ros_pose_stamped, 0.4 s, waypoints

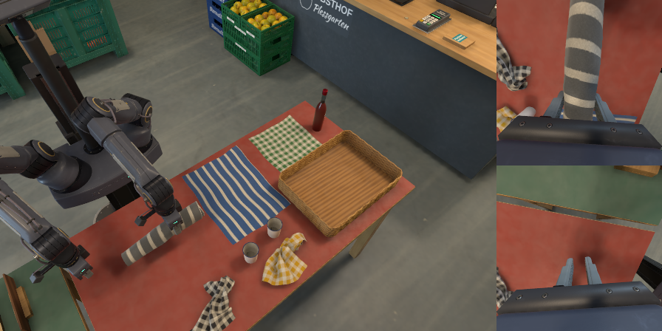R 508 -236 171, 0 0 -100, -97 -25 0, 22. L 546 68 177, 0 0 -100, -100 2 0, 53. Base. Camera 1115 -37 1216, -47 36 -80, 62 78 -1
right_pose: {position: {x: 0.5079, y: -0.2358, z: 0.1714}, orientation: {x: 0.790, y: -0.613, z: -0.002, w: 0.001}}
right_gripper: {position: 0.0222}
left_pose: {position: {x: 0.5461, y: 0.0681, z: 0.1773}, orientation: {x: -0.702, y: 0.713, z: -0.001, w: 0.002}}
left_gripper: {position: 0.0527}
base: {forward: 0.0000, left: 0.0000, turn_left: 0.000}

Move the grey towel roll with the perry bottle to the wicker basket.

right_pose: {position: {x: 0.5082, y: -0.2359, z: 0.1712}, orientation: {x: 0.790, y: -0.613, z: -0.002, w: 0.001}}
left_pose: {position: {x: 0.5463, y: 0.0679, z: 0.1791}, orientation: {x: -0.701, y: 0.713, z: -0.001, w: 0.002}}
left_gripper: {position: 0.0431}
base: {forward: 0.0011, left: 0.0139, turn_left: 0.000}
